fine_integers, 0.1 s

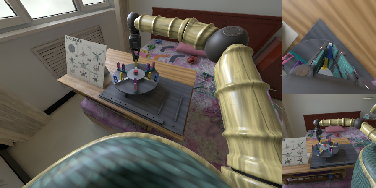R 748 328 148, 0 0 -100, 41 -91 0, 13. Camera 122 30 524, 60 25 -76, 38 -93 0
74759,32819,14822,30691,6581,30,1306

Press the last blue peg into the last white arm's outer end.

74761,32814,14180,30695,6576,26,21
